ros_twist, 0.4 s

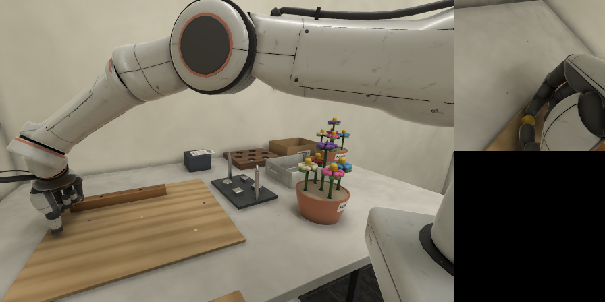R 923 21 9, 0 0 -100, 89 -46 0, 3, tips 25 48 154, 26 83 157, 9 62 94, -13 58 84, -30 58 76. Base. Camera 290 298 365, 37 -89 -27, -92 -38 -1

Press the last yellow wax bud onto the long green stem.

twist: {linear: {x: -0.027, y: -0.015, z: 0.085}, angular: {x: 0.00, y: 0.00, z: 0.00}}
gripper: {position: 0.001}
thumb: {thumb_x: 0.000, thumb_y: 0.000, thumb_z: 0.000}
index: {index_x: 0.000, index_y: 0.000, index_z: 0.000}
middle: {middle_x: 0.000, middle_y: 0.004, middle_z: -0.006}
ring: {ring_x: -0.002, ring_y: 0.004, ring_z: -0.006}
little: {little_x: -0.001, little_y: 0.001, little_z: -0.003}
cmd_vel: {linear: {x: 0.000, y: 0.000}, angular: {z: 0.000}}
